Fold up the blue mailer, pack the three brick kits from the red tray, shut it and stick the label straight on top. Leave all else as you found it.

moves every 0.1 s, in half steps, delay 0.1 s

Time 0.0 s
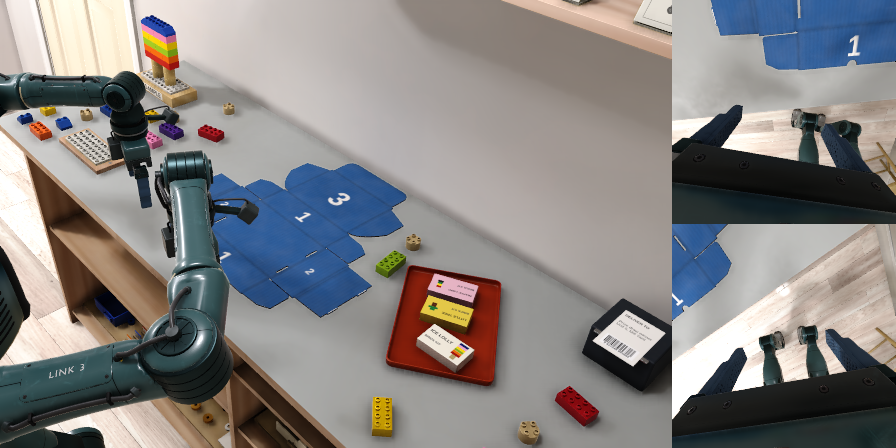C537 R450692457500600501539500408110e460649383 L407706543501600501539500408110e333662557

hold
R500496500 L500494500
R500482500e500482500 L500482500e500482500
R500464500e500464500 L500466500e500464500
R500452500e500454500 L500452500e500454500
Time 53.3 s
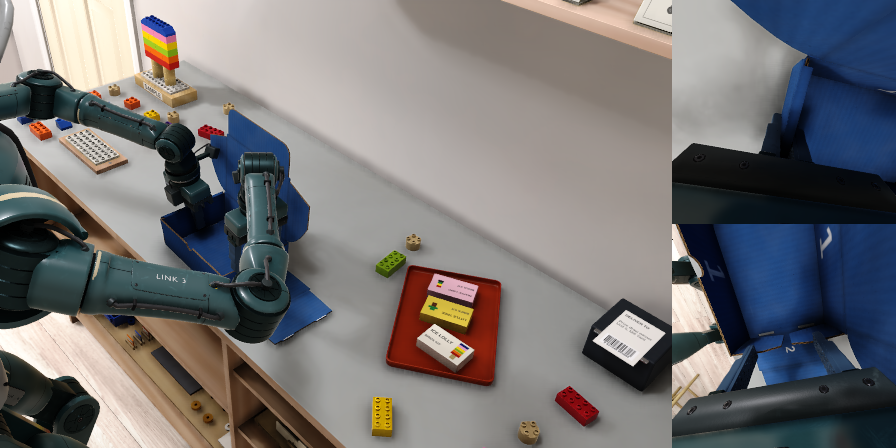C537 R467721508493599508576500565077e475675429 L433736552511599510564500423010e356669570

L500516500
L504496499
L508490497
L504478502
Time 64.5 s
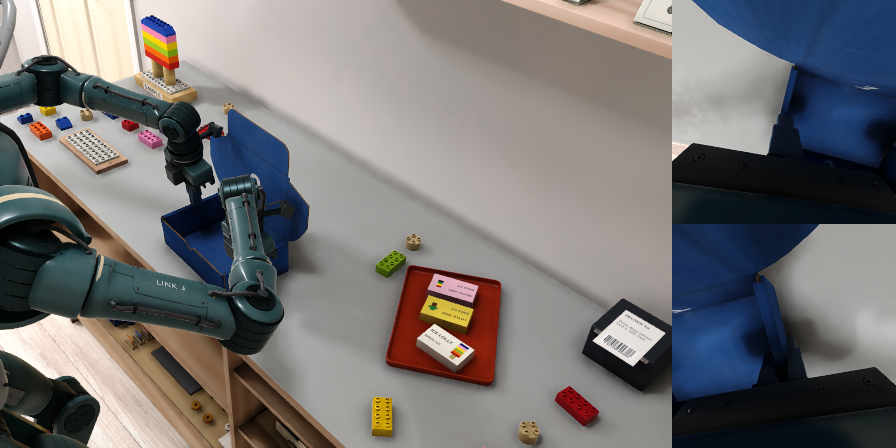C537 R468733509511599509564500423009e472681430 L433720551504598517564511424000e361660570

hold
R499504503
R499506503
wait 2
R499512503501500502506
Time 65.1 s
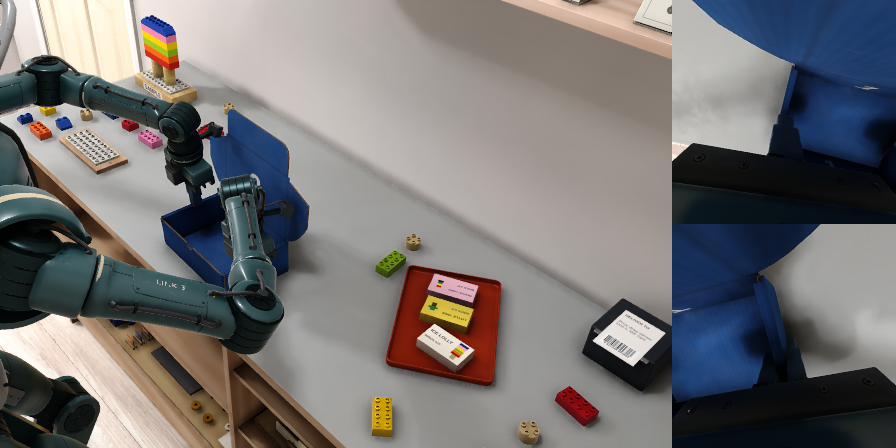C537 R468733509511599509564499423009e472681430 L433720551504598517564511424000e361660570

R499518503
R499530503
R498538501
R498536501
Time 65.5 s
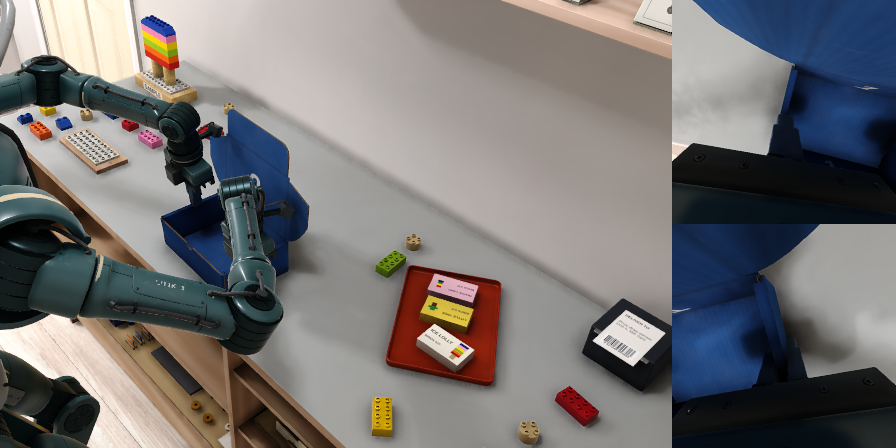C537 R468734509512599509564500423010e471682430 L433720551504598518564511424000e361660570

R497530499499502503512
R498518501
R501496504501500502500
R497490507
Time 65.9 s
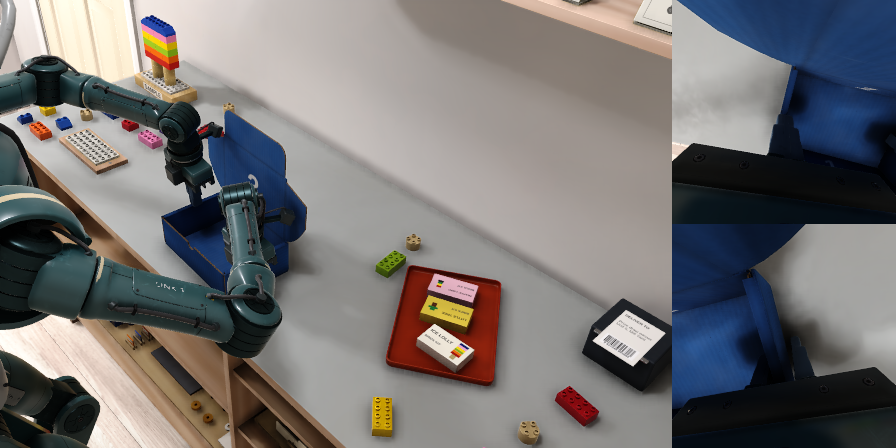C537 R468737509511599509564500423021e471683430 L433720551504598518564511424000e361660570

R501478502
R503456501e510476500
R501432502
R501418502
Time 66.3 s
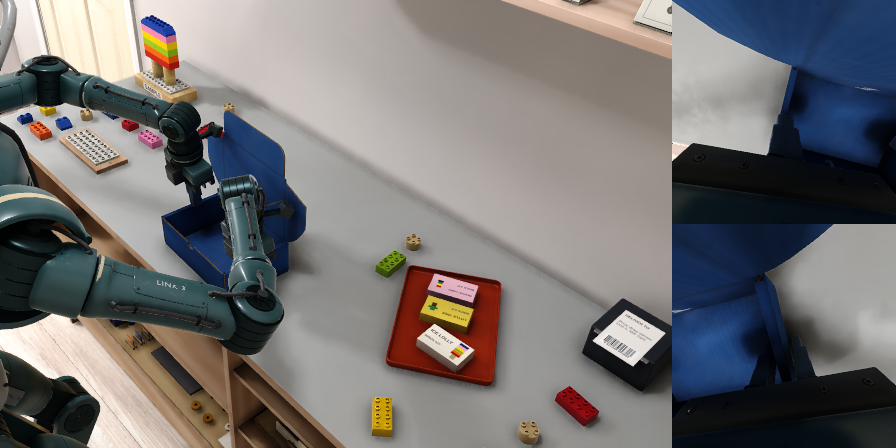C537 R467732509511599509564500423021e472680430 L433720551504598517564511424000e361660570

R500424500497500499496
R501450502490500492500
R501482504484500487496
R499498503488500489500
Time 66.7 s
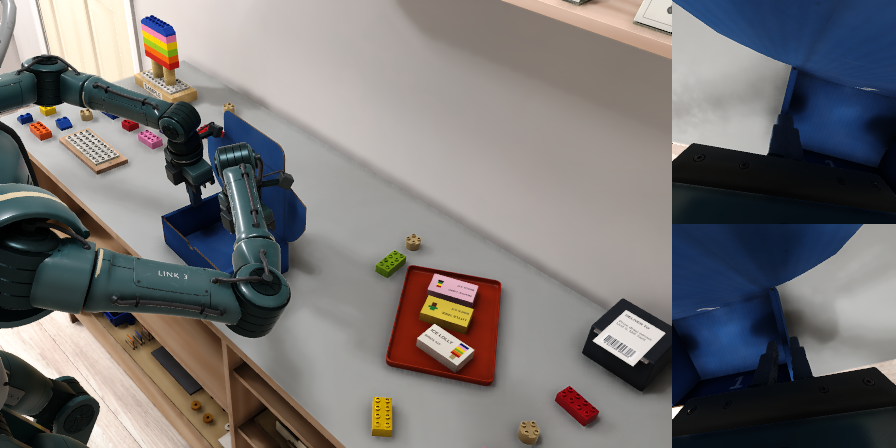C537 R467716509515599505564494423014e474673435 L433720551504598517564511424000e361660570

R501502502495500496496
hold
R501502502500500500497
hold
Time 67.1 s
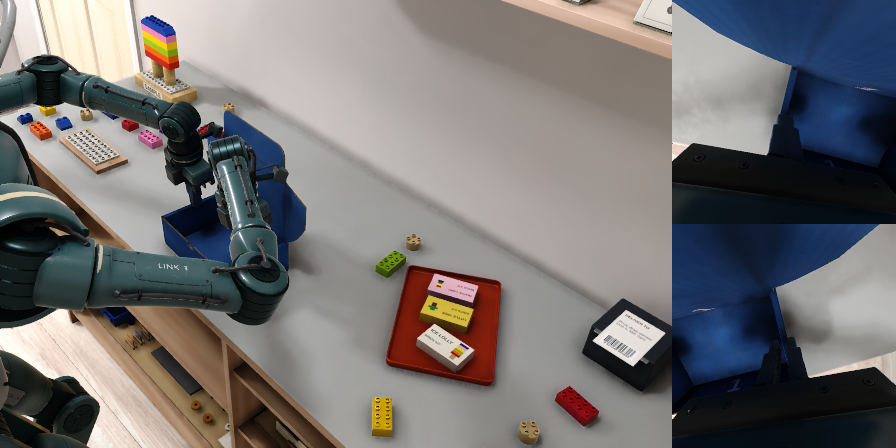C537 R467716510518598501563489423010e474673436 L433720551504598517564511424000e361660570

R500502500500500500497
hold
hold
hold
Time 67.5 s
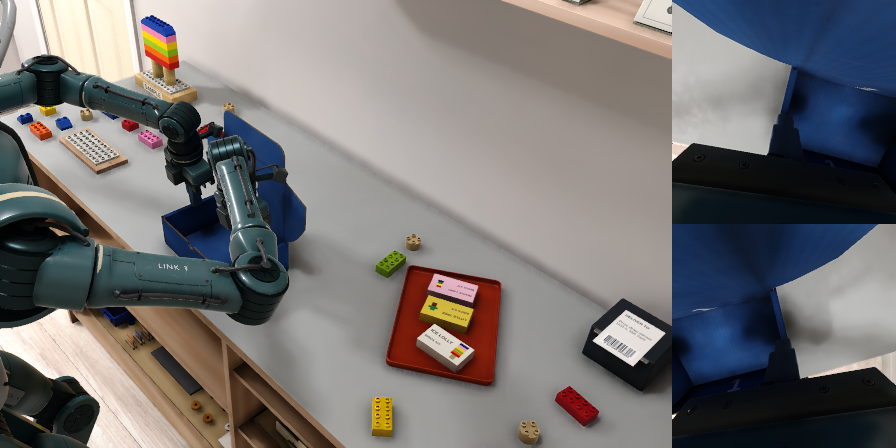C537 R467717509518598501563489423000e474673436 L433720551504598517564511424000e361660570

R503514501
R503528501
R500536500
R500538500
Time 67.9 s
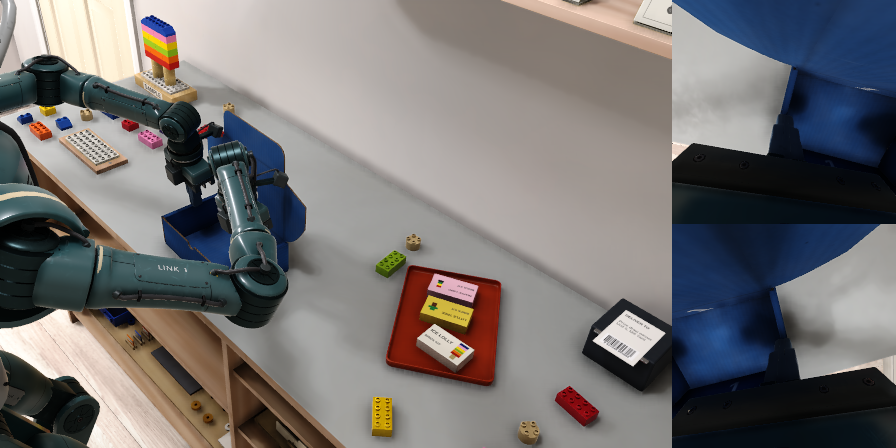C537 R467719510518598502563489423000e473674436 L433720551504598517564511424000e361660570

R502540499
R502532499
R502506499
R502478499
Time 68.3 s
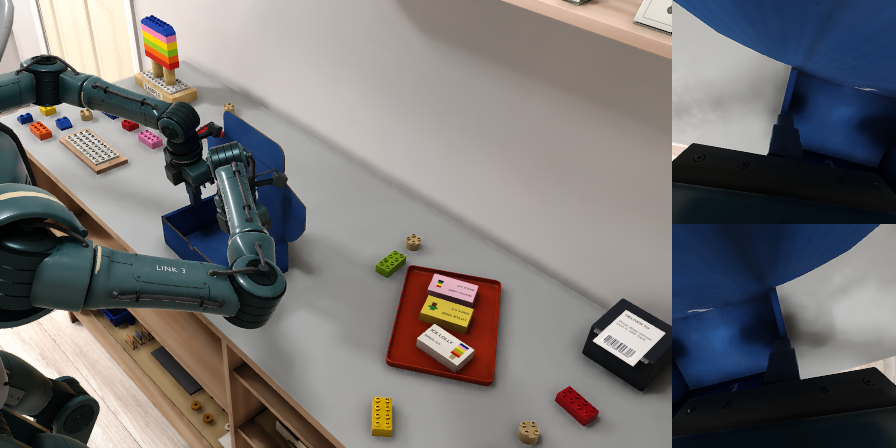C537 R467719510518598501563489423000e473675436 L433720551505598518564511424000e361660570

R500472500
R501480502
Re505490497
hold
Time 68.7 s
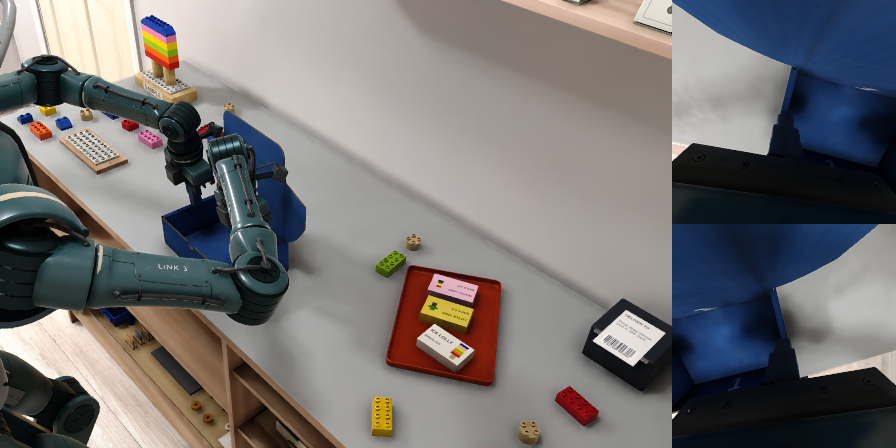C537 R467716510518598501563489423000e474673437 L433720551504598517564511424000e361660570

hold
R504488499 L498478501
R514476493501498502516 L492448506498502497500e485470513
R545478467503494501500 L464442522495500489500
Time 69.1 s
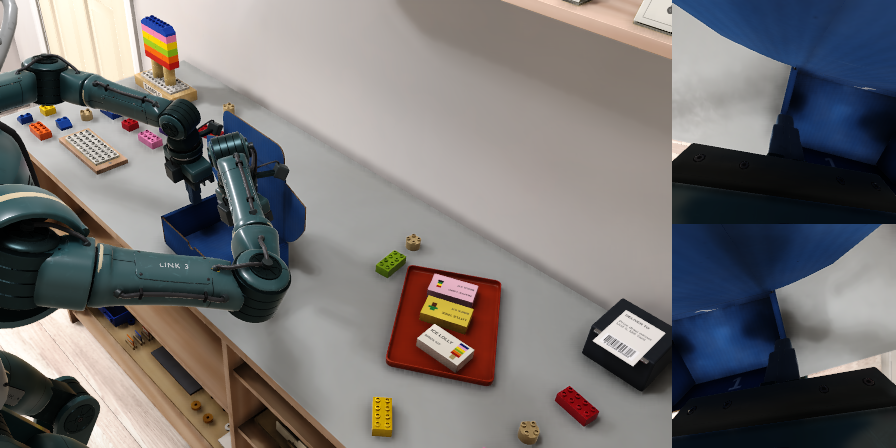C537 R468714509518598501564489424000e474672436 L433717552504598517564510424000e361660570

R579490439503490501531 L430462535490500482500
R597498425504490502500 L414474544487500477500
R603498421506490501529 L410476546488500475500
R600498420506490501500 L412476545488500475500
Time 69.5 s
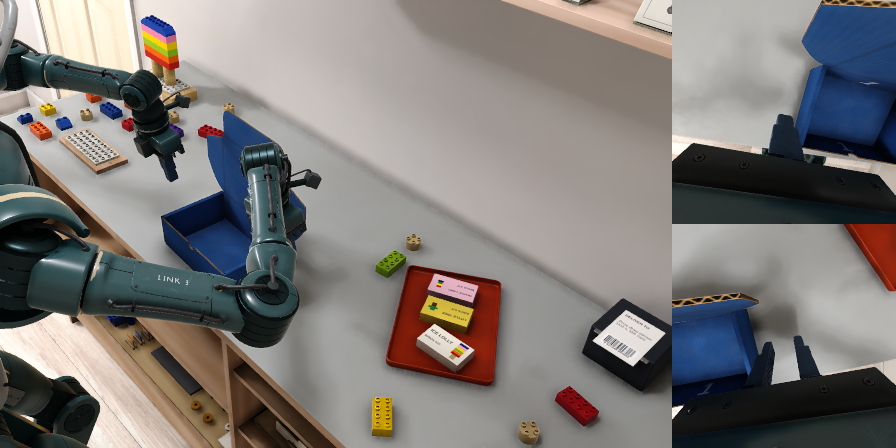C537 R488711494516598506569493428037e478668417 L416708561521597509564493424000e332656578

R599498421504488502526 L417478542488500479500
R600498423503488501500e498476429 L447486529494498487500
R598500424504490499523e495476436
R598500424506490501500 L500500500500500500500
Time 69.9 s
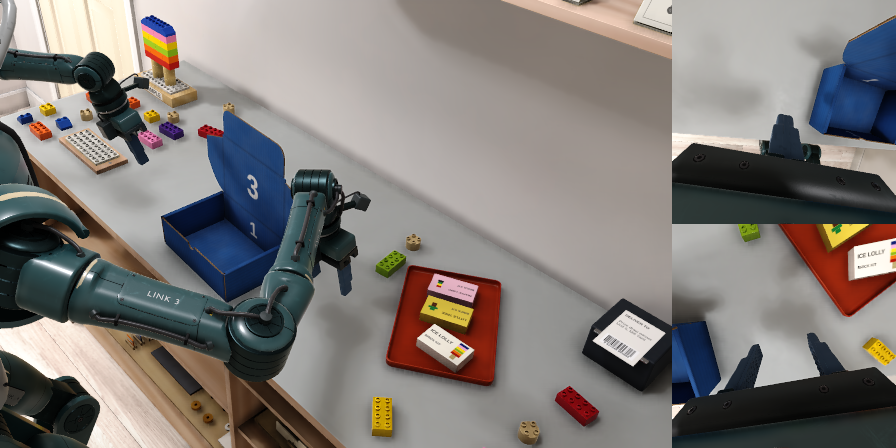C537 R506711480515598509574495433067e478665404 L404704567531595504563483425000e314655577

R595498426506490501521
R593496427504490499500
R593498427504490499521
R593500427503490501500
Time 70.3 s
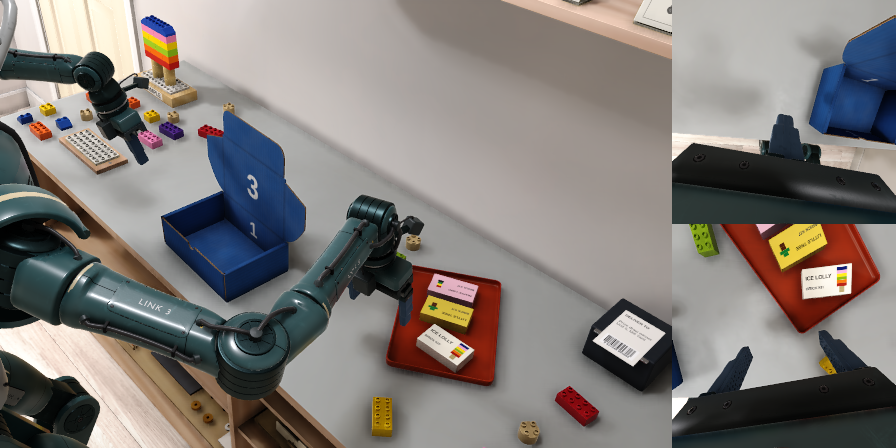C537 R529710462513598515580499440101e476662394 L404704566531595504563483424000e313655577

R588498433503490501500
R554498459
hold
R501498502
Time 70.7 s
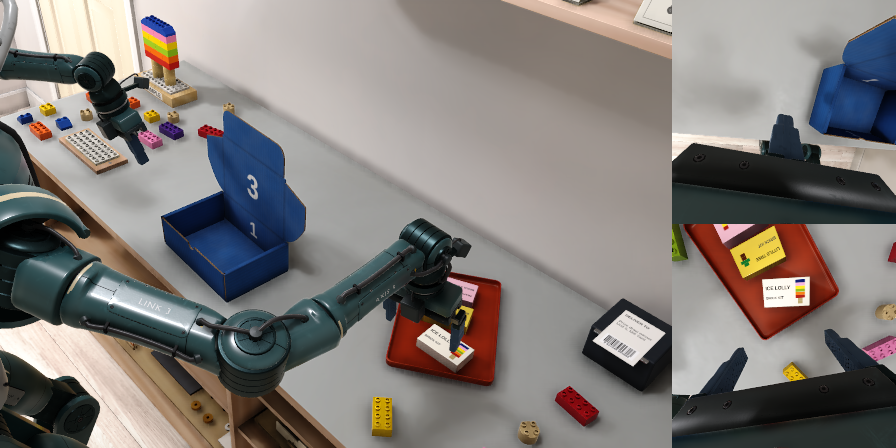C537 R541710452511598517582501443108e477661395 L405704566531595504563483424000e313655577

hold
R500500500
hold
L499500498
R497500499 L497500499
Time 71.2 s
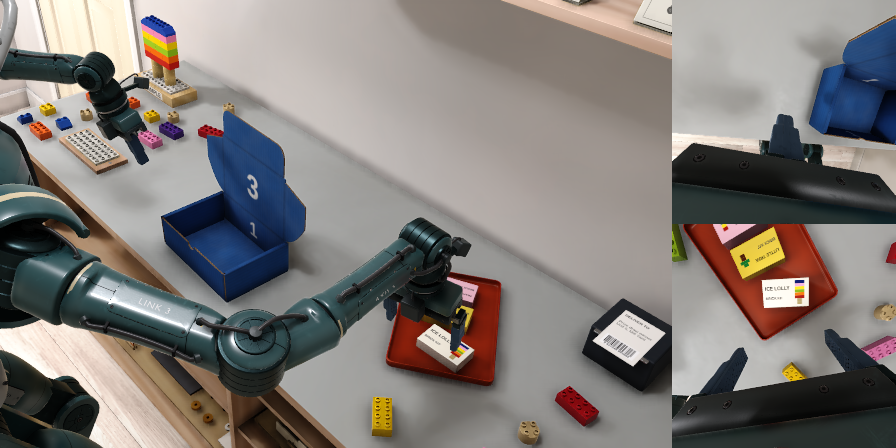C537 R541710452512598517582500443108e477661395 L405704566531595504563483424000e313655577

hold
hold
hold
B502498504
B507491515
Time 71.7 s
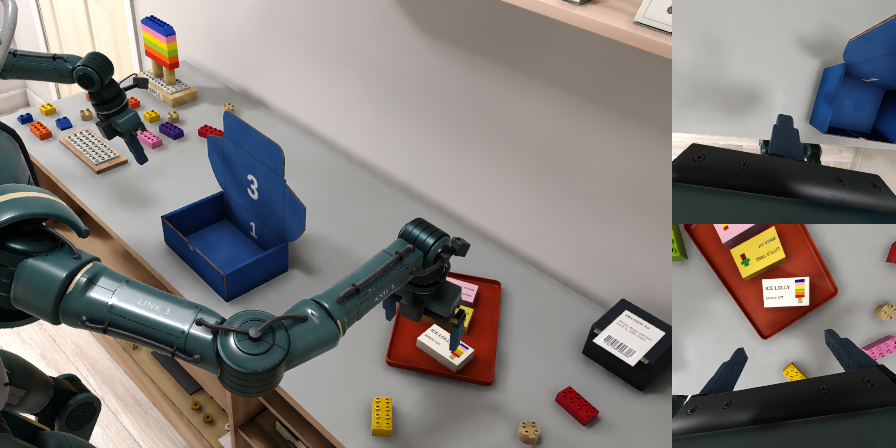C537 R540710452512598517582500443108e477661394 L404704566531595504563483424000e313655577

B515483529
B522476541
B524474545
B523475543
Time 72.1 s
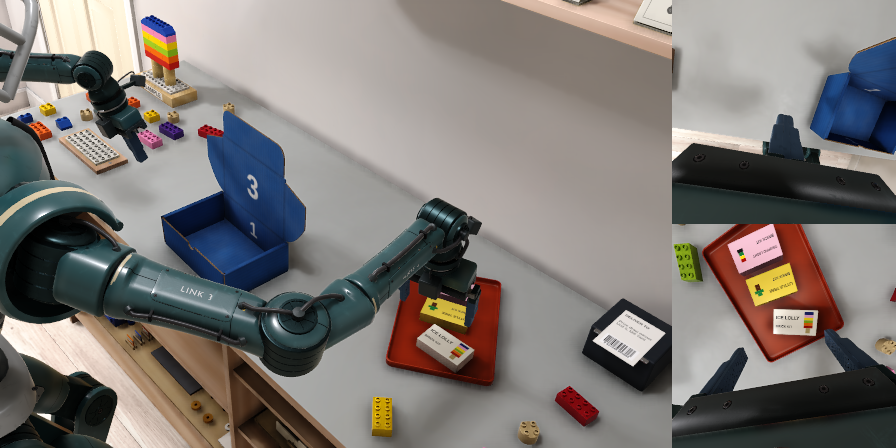C537 R551710472510598518588500453108e495661407 L404704570530595507571483432000e311655571

B518481534
B510489520
hold
hold
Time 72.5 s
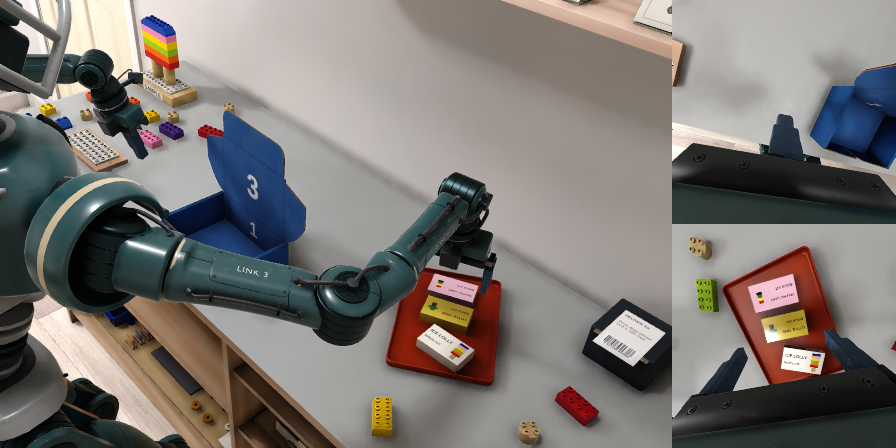C537 R557710484508598518591500459108e505661416 L403705572529595509576483437000e311655567

hold
hold
hold
hold
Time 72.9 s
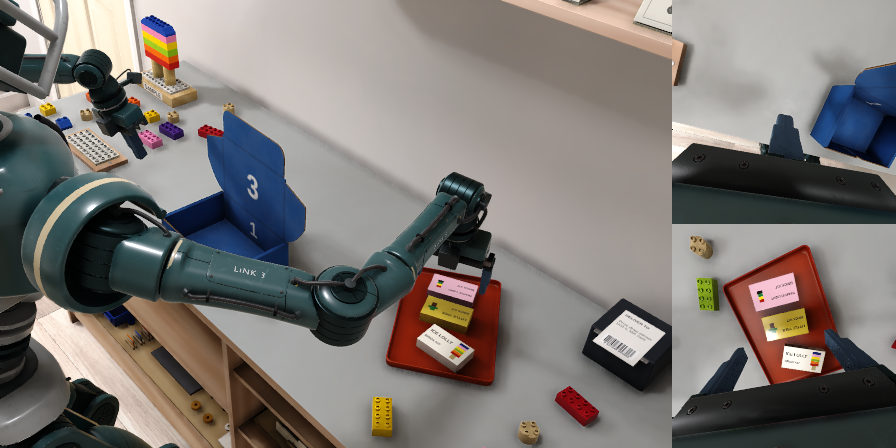C537 R557710484509598519591500459108e504661416 L403704572529595509576483437000e311655567

R502538503
R506576508
R505592511
R505584511
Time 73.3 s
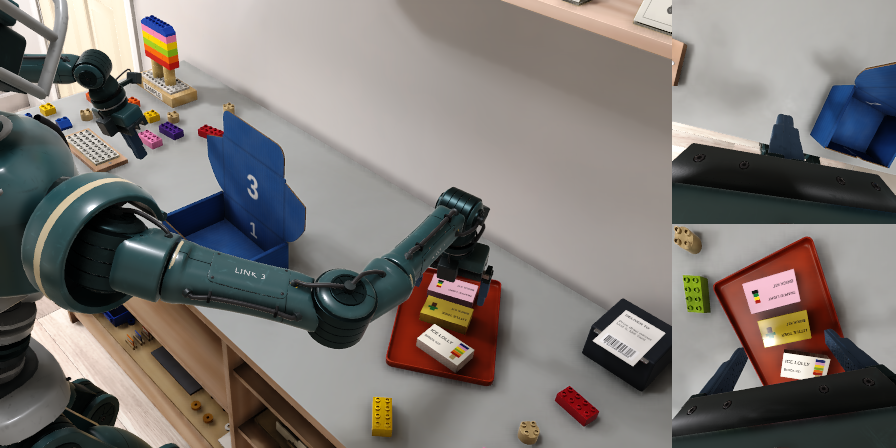C537 R558722485508598519591500459108e504665418 L403704572529595509576483437000e311655567

R504562509
R504542507
R503534505
R503530505500498500500
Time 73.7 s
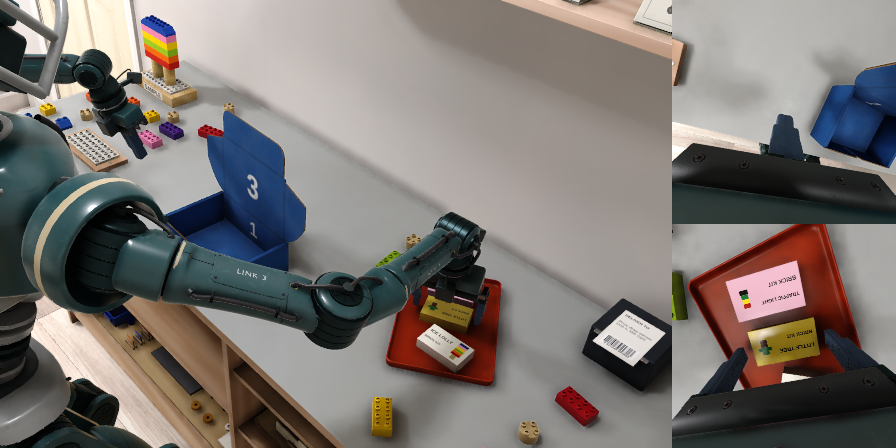C537 R558734487508598519591500459108e502670423 L403704572529595509576483437000e311655567

R502516503
R499506503
hold
R500500500500500500497
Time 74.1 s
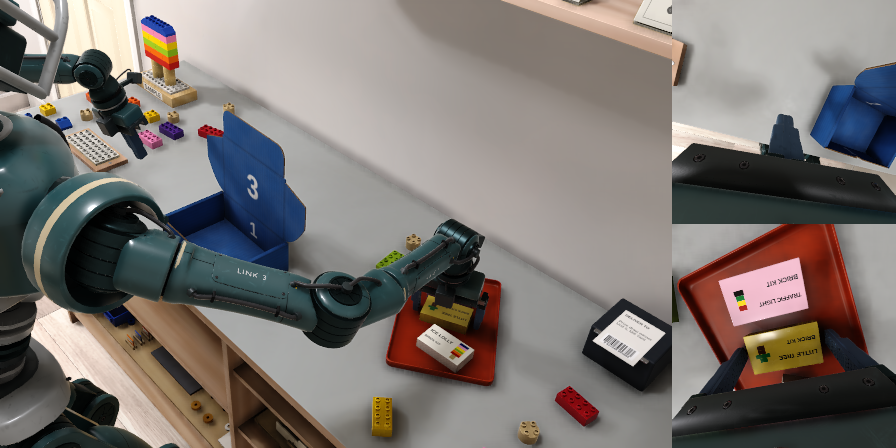C537 R559736488508598519591500459108e502671424 L403704572529595509576483437000e311655567

hold
R500500500500500500497
hold
R500500500500500500497
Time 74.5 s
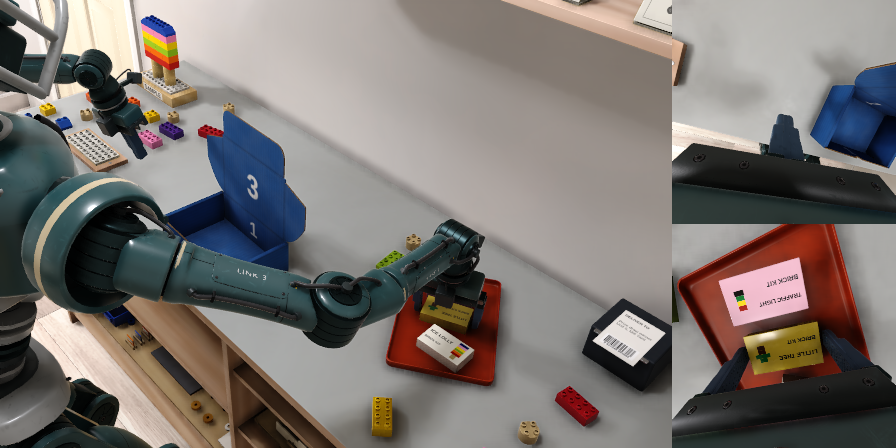C537 R559736487508598519591500459102e502671424 L403704572529595509576483437000e311655567

hold
R500500500500500500497
hold
R500500500500500500497
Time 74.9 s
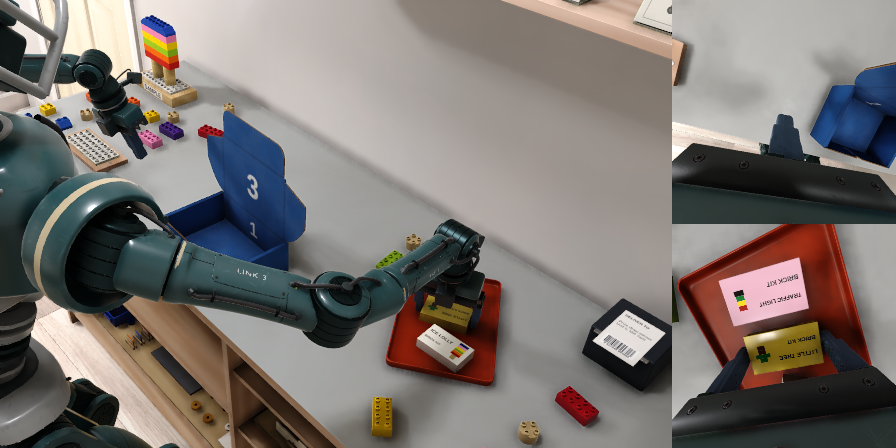C537 R559736487508598519591500459096e502671424 L403704572529595509576483437000e311655567

hold
R500500500500500500497
hold
R500500500500500500497
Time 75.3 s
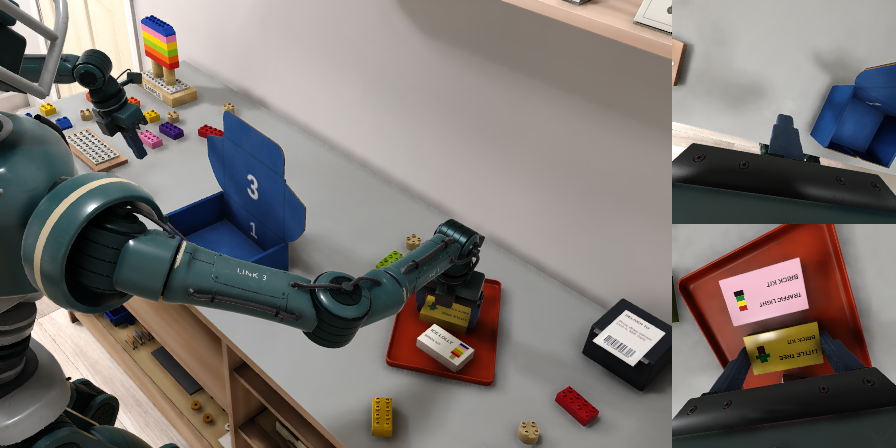C537 R559736487508598519591500459089e502671424 L403704572529595509576483437000e311655567

hold
R500500500500500500497
R500500500500500500497
R500500500500500500497
R500500500500500500497
R500500500500500500497
R500500500500500500497
R500500500500500500497
R500500500500500500497
R500500500500500500497
R499478498500500500497
R499442498500500500497
R489420498500502500497
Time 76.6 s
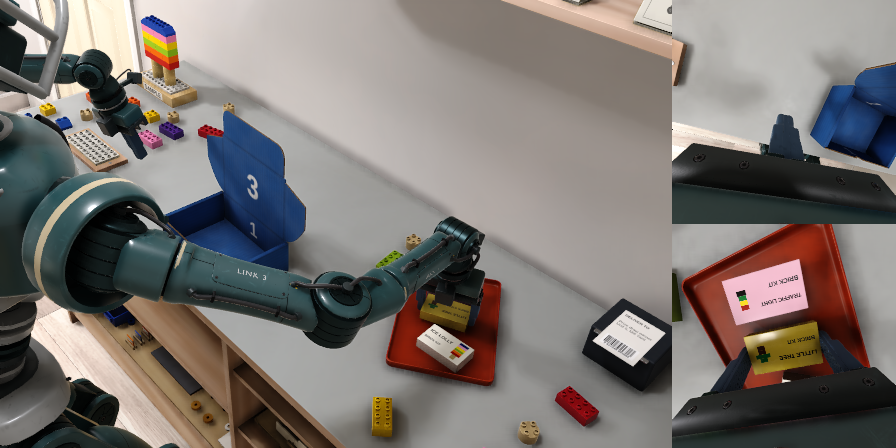C537 R559730487508598519591500460088e503669422 L403704572529595509576483437000e311655567

R467424498500504500497
R435442500500506500497e502474446
R400464502500510500497e497478439
R378480505501512502497
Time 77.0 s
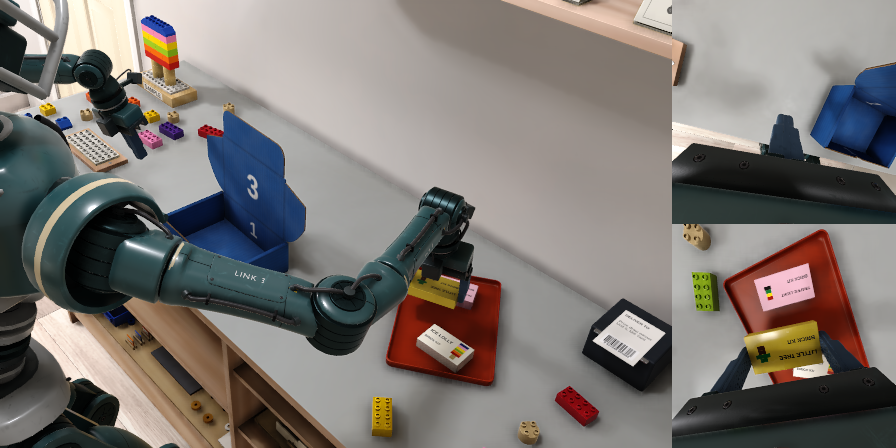C537 R546718487510598518589499455088e503664412 L403704572529595509576483437000e311655567

R371484505501514502500
R368484505501514502500
R371484505499514503500
R371486510499514503500
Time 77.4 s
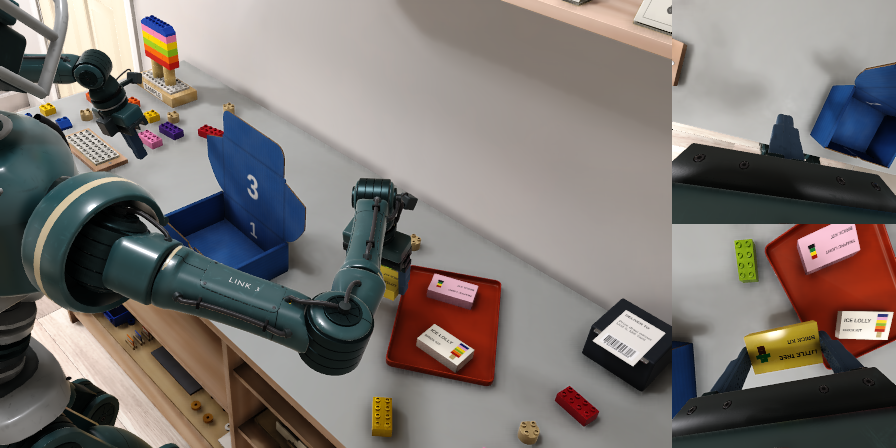C537 R518714488512598518584500446088e502662404 L403704572529595509576483437000e311654567

R375488515500512500500
R381490527500512500500
R394492543501514502500e507524568
R403496561501514502500
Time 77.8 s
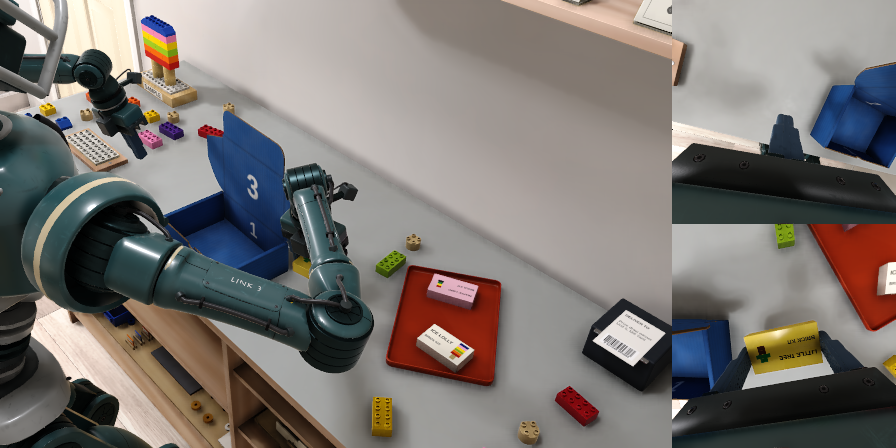C537 R493712494514598517579500438088e503666412 L403704572529595509576483437000e311655567

R413500575500512500500
R421504587500512500500
R424506595500512500500
R426504594500512500500
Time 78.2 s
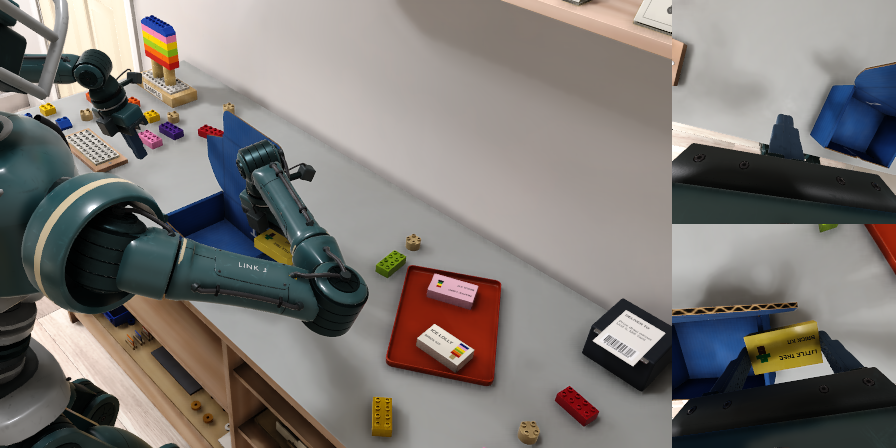C537 R476712512515598515572500431088e500674437 L403704572529595509576483437000e311655567

R426504594502512499500
R426504594503512501500e451506613
R426504594503512501497
R441504574502510499497
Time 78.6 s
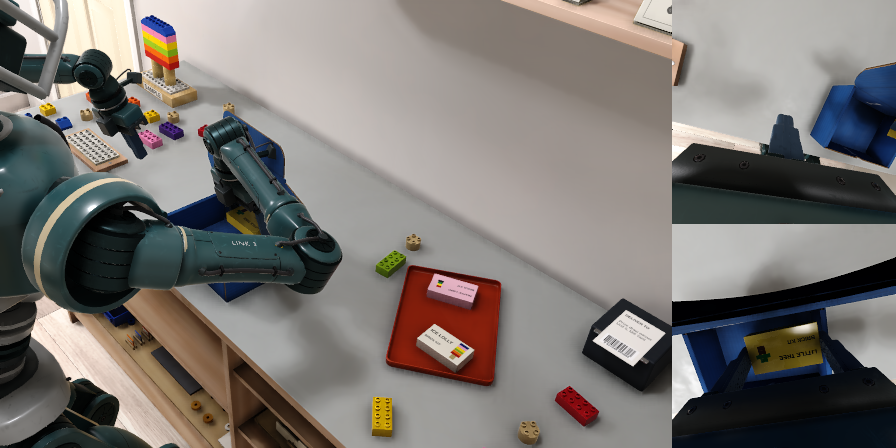C537 R460713532517598515566500425088e490676462 L403704572529595510576483437000e311654567

R470502537500504500497
R496500508501500502497
R502500499501500502497
R502500499500500500497
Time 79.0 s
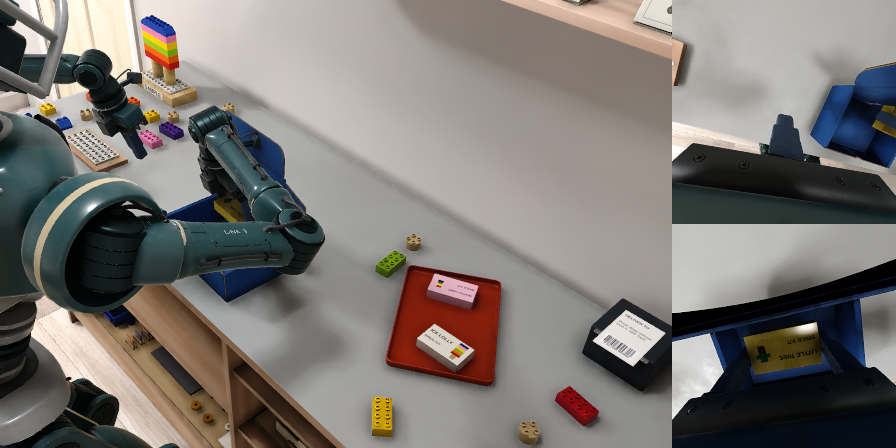C537 R456713536517598514564500423088e486676467 L403704572529595509576483437000e311655567

R500500500500498500497
R500500500502498499497
R500500500500500500497
R500500500500500500497
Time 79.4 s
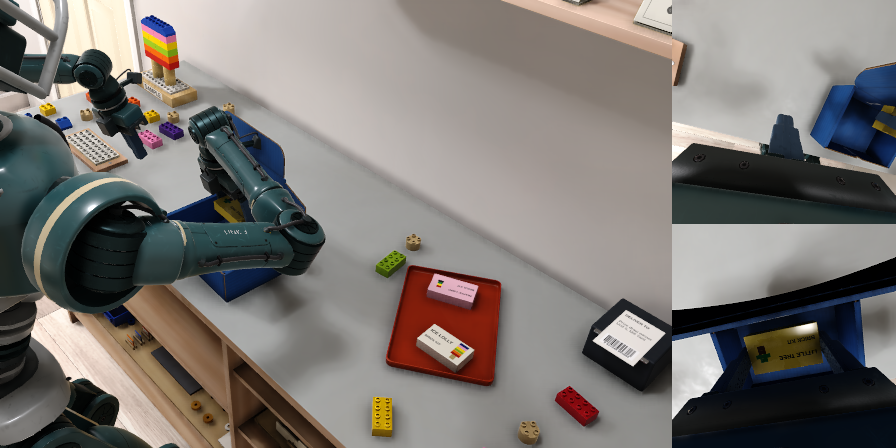C537 R456713537517597515565500424088e486676467 L403704572529595509576483437000e311655567

R500500500
R500522500
R502558499500500500497
R502584499500502500497
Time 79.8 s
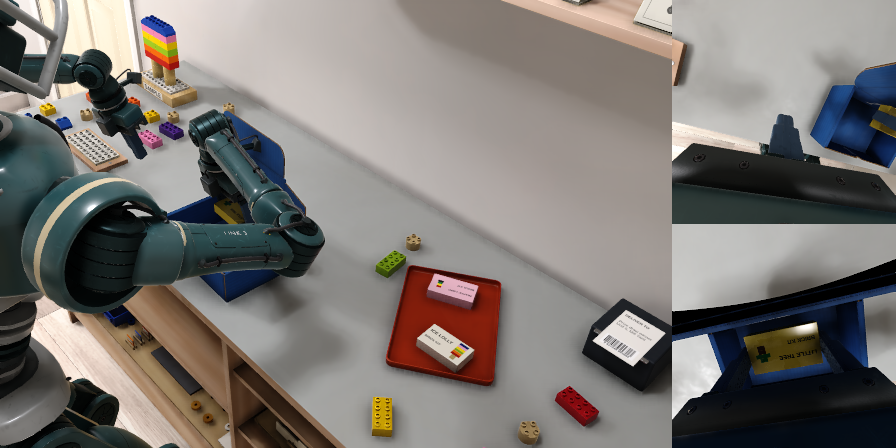C537 R456719537517597515565500424088e486679466 L403704572529595509576483437000e311655567

R503586501500502500497
R500572500
R500550500e496514493
R500528500500500500514
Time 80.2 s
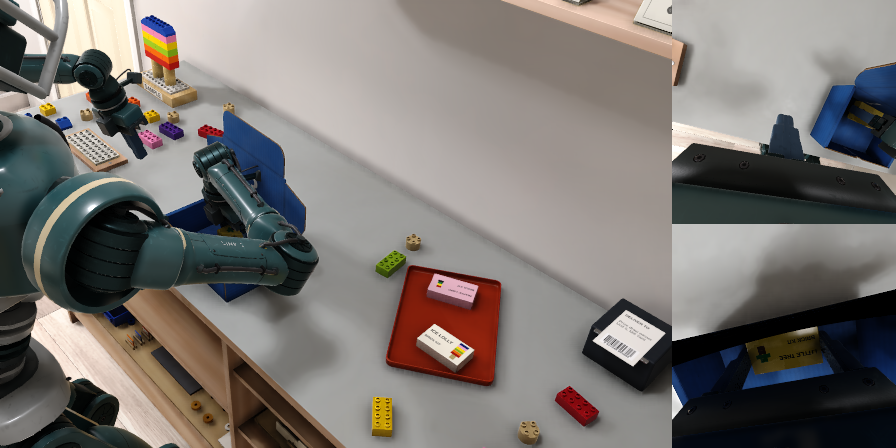C537 R457733537517597514564500423088e484684463 L403704572529595509576483437000e311655567

R500510500
hold
hold
hold
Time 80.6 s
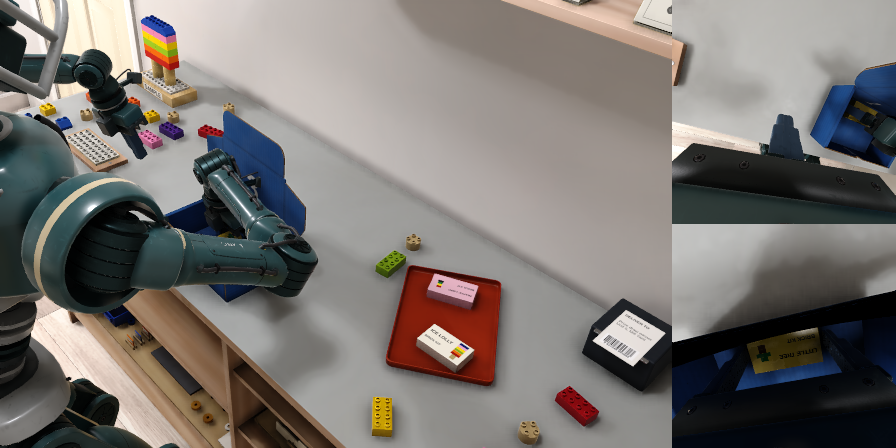C537 R457736537517597514564500423102e484685463 L403704572529595509576483437000e311655567

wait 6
R501500502
hold
hold
hold
R500452500
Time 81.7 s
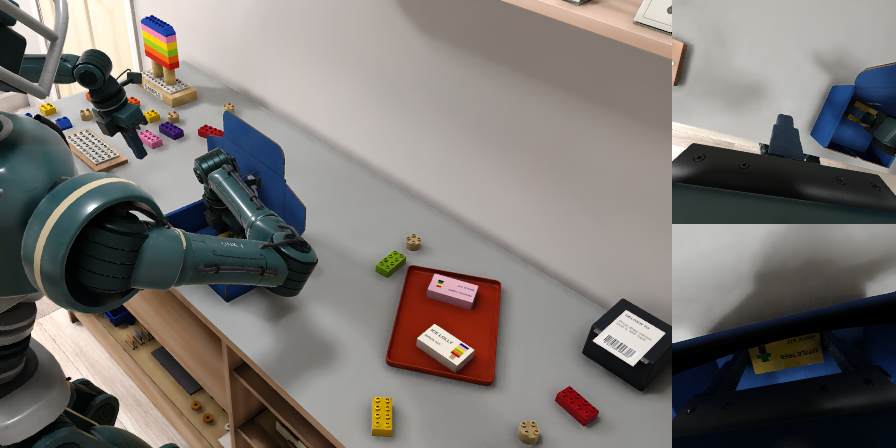C537 R457736537517597514564500423102e484685463 L403704572529595509576483437000e311655567

R502406499
R511394488502498499500
R525416469502496499500
R551448439503492498500e551472439
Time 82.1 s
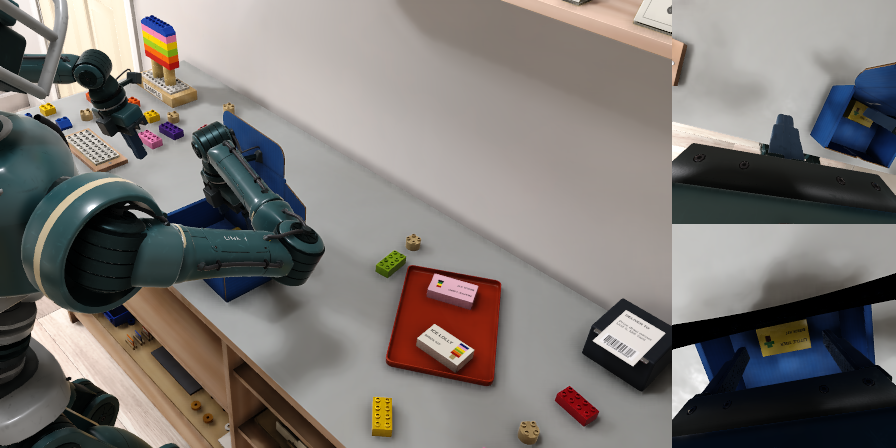C537 R459716534517597516565501424102e488678462 L403704572529595509576483437000e311655567

R572476413503488498500
R580492400505486497500
R582494396504486495503
R580492400504486495500
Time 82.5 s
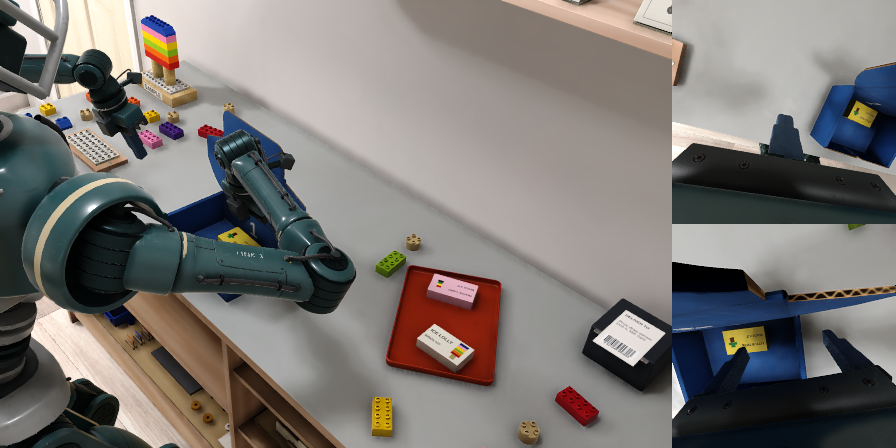C537 R475713514518596521572501431103e500674437 L403704572529595509576483437000e311655567

R581492406505486497500
R588496416505486497500
R593498430504486495500
R602502451504488495500
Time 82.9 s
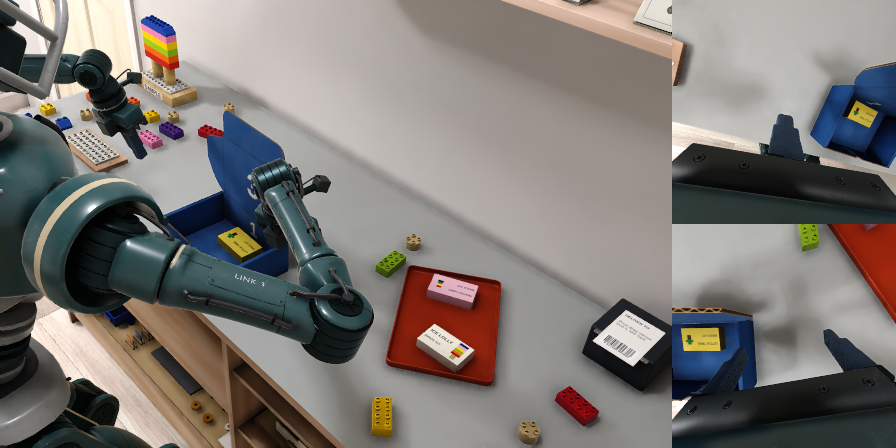C537 R494711496519595527579501439105e502666409 L403704572529595509576483437000e311655567

R612506473505488497500
R620512491505488497500
R623514504505486497500e500488493
R623514511506486494500
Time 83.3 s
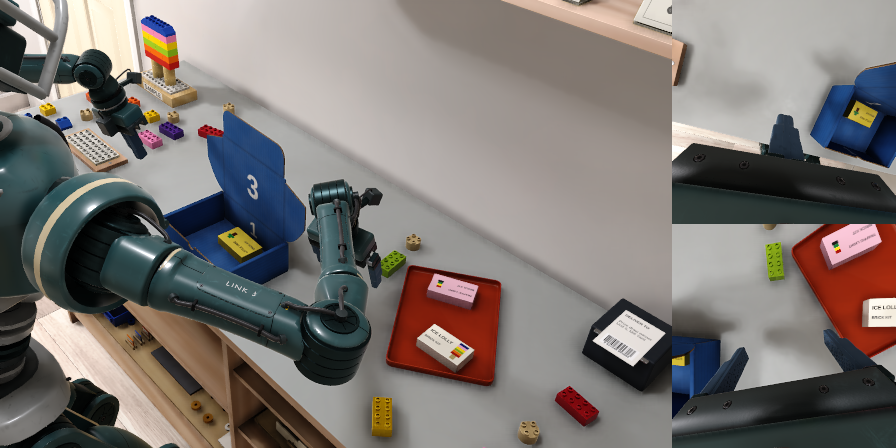C537 R515713492518593531584502446105e501662400 L403704572529595509576483437000e311655567

R627514513506486494500
R627516513506486494500
R627514513507488496503
R625514514505488497500
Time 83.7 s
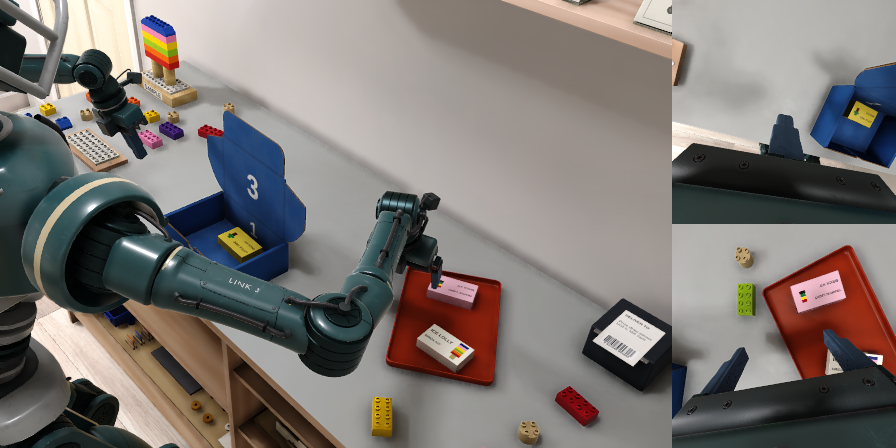C537 R542716495518591537589501455105e502663404 L403704572529595509576483437000e311654567

R617514513504488495500
R572510510502492496500
hold
R501500502
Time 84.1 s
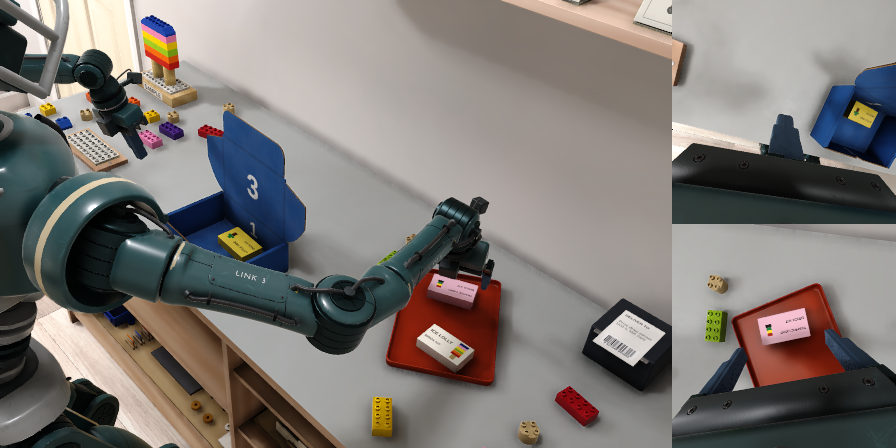C537 R561718496517590540592501461108e503666417 L403704572529595509576483437000e311655567

hold
hold
hold
hold
R505534518
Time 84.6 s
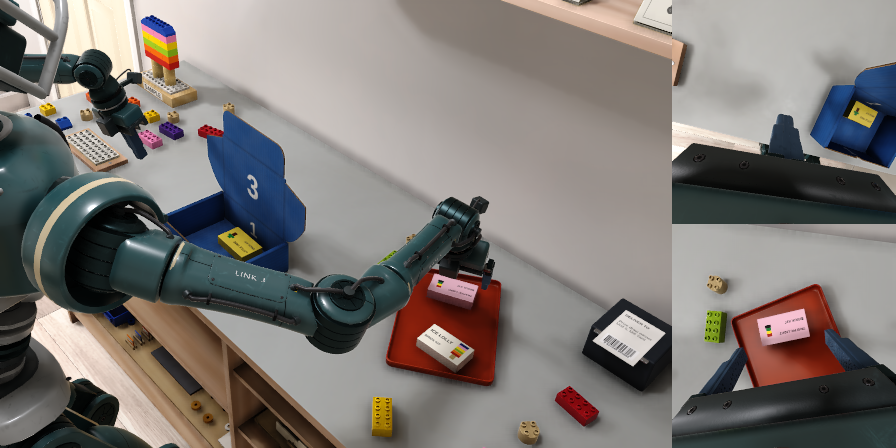C537 R561718496517590540592500461108e503666417 L403704572529595509576483437000e311655567

R510566532
R508570533
R508550523
R507538517
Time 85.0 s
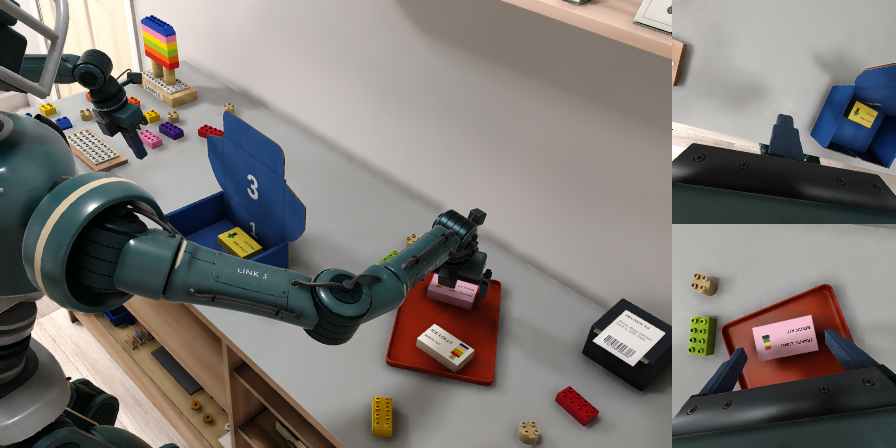C537 R563730502517590540592500461108e502670425 L403705572529595509576483437000e311655567

R507532514
R504520509
hold
hold
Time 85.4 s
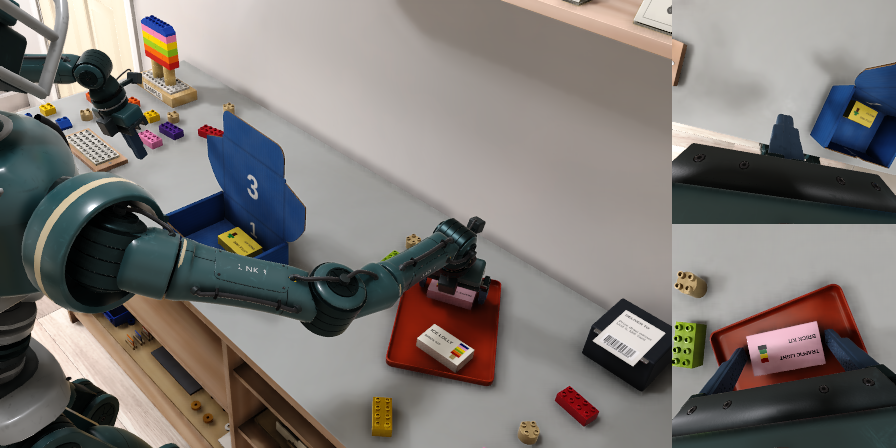C537 R564735505517590540592500461108e501673431 L403704572529595509576483437000e311654567

R500498500500500500497
R500500500500500500497
R500500500500500500497
R500500500500500500497
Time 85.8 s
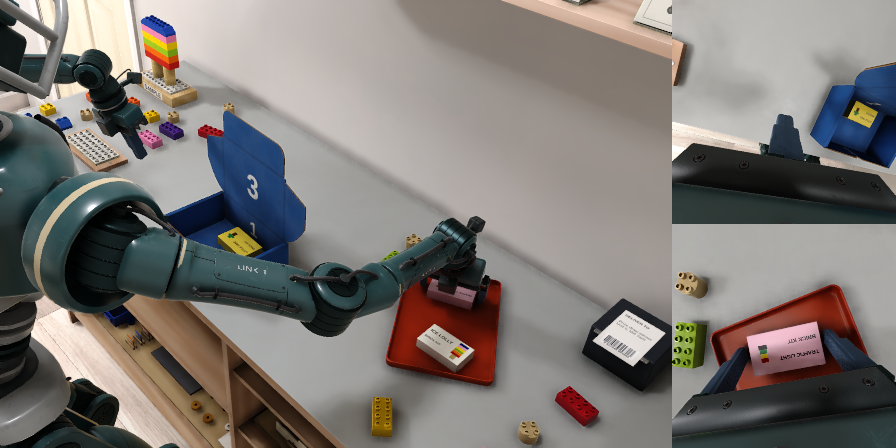C537 R564735505517590540592500461105e501673431 L403704572529595509576483437000e311655567

hold
R500500500500500500497
hold
R500500500500500500497
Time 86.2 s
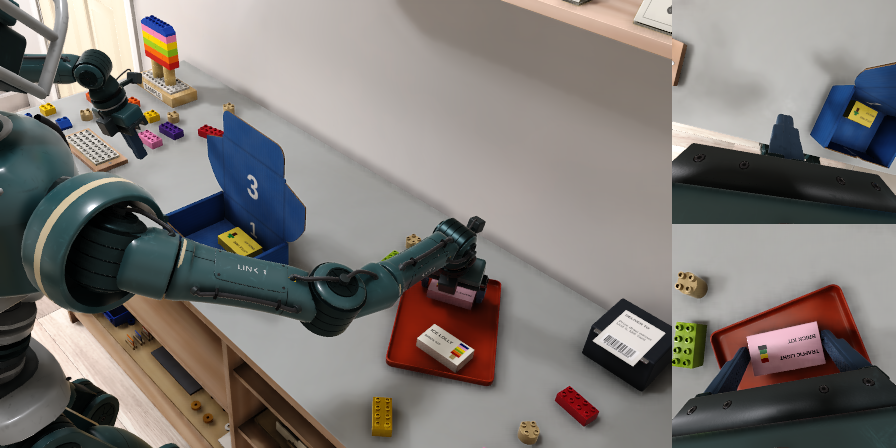C537 R564735505517590540592500461099e501673431 L403704572529595509576483437000e311654567

hold
R500500500500500500497
hold
R500500500500500500497
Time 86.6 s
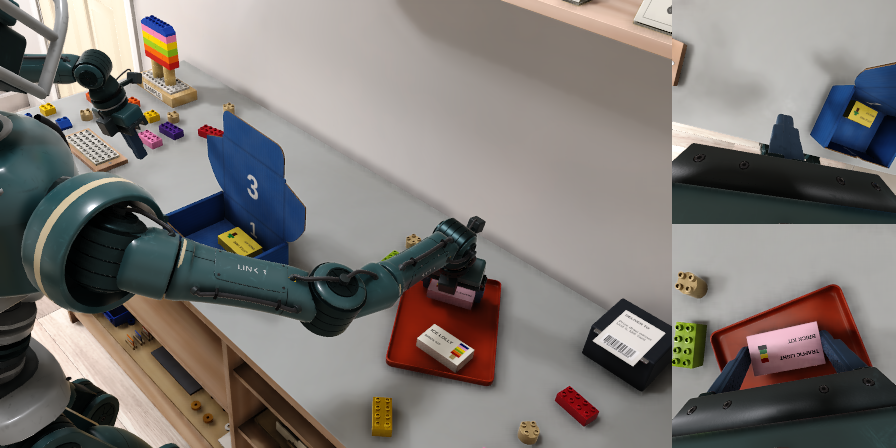C537 R564735504517590540592500461093e501673431 L403704572529595509576483437000e311654567

hold
R500500500500500500497
hold
R500500500500500500497
R500500500500500500497
R500500500500500500497
R500500500500500500497
R500500500500500500497
R500500500500500500497
R500500500500500500497
R500500500500500500497
R500500500500500500497
R500500500500500500497
R499494498500500500497
